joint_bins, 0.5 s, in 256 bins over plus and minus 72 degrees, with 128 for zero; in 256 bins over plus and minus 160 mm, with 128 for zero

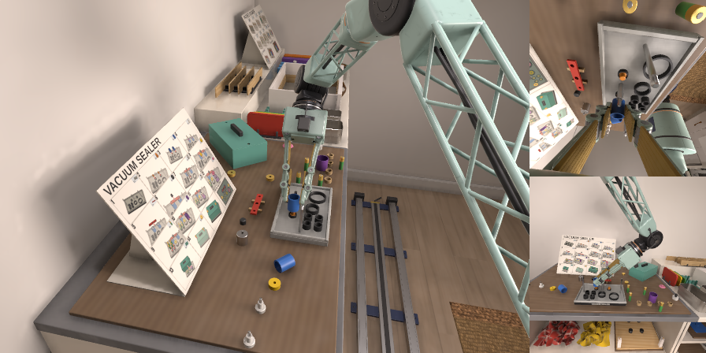R joints 61 51 79 19 90 21, 471 -573 95, -1 70 -71, -100 -1 0, 31. Torso joints 69. Base. Camera 387 225 674, 17 -82 -55, -97 -22 2

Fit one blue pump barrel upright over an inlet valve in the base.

128 129 127 128 129 128 0 128 128 128 128
